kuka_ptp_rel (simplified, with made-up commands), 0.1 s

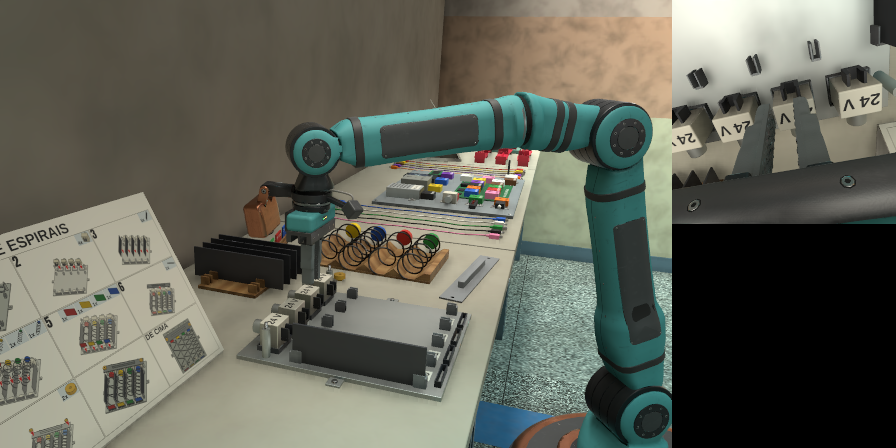R joints -19 10 88 0 83 32, 719 229 968, 0 1 -100, 22 98 1, 17. Base. Camera 543 1214 1348, 13 -95 -27, -99 -14 2

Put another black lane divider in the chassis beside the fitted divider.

PTP_REL {A1 1.76, A2 0.85, A3 -1.13, A4 -0.08, A5 0.28, A6 -1.49}
